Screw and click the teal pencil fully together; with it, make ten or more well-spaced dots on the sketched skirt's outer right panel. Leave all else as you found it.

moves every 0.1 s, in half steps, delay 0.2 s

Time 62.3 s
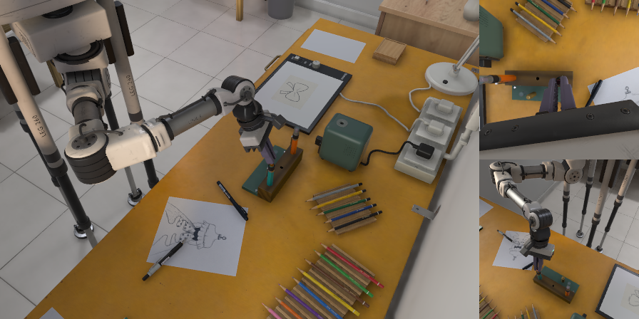C549 R525712426540591486467500406007e426664385

R500526500
R498530500
R502502498500500502500
R502494498
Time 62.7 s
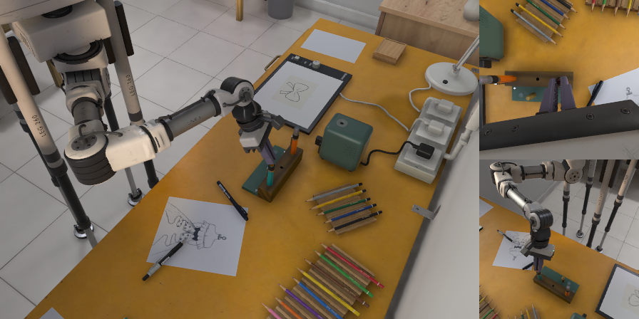C549 R525713426541590486467500406007e426665384

hold
hold
hold
hold
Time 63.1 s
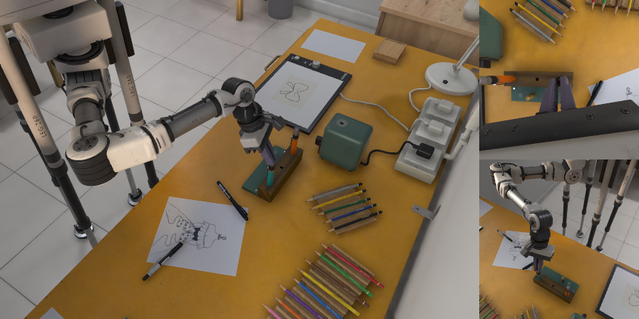C549 R525713425540590486467500406007e426665384

R498496500502500502500
R498492500
R500496500500500502500
R500504500
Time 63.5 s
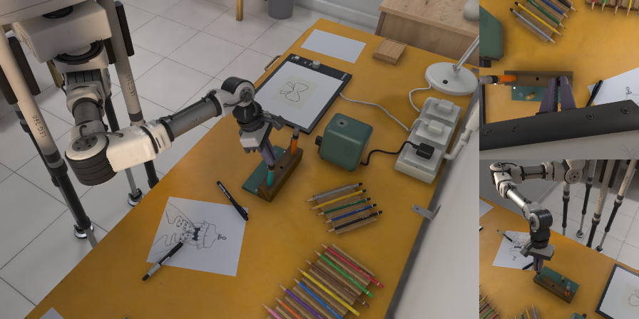C549 R525713425540591486467500406007e426665384

hold
hold
hold
R500500500500500500518
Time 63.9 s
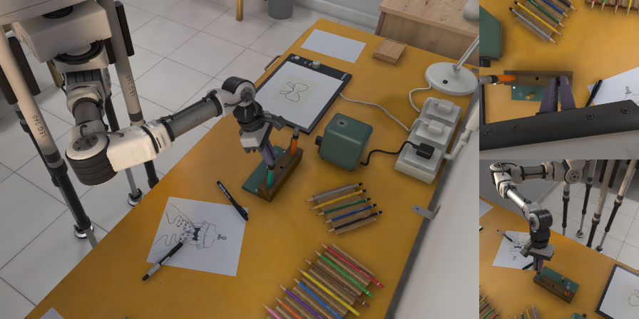C549 R524713425539591486467500406007e426665385

hold
hold
hold
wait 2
R500498502
